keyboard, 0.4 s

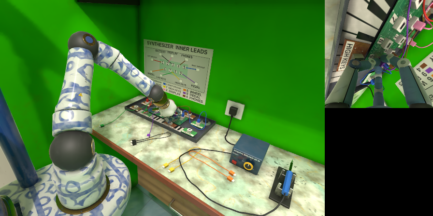R 81 509 849, 41 77 49, 48 -64 60, 4, tips 0 -4 141, 13 5 146, -11 5 144. Base. Camera 1427, 1 47 88, 100 -3 0

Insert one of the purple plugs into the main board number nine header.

> r4 z11 thumb 0 -9 3 index 17 8 8 middle -16 9 7
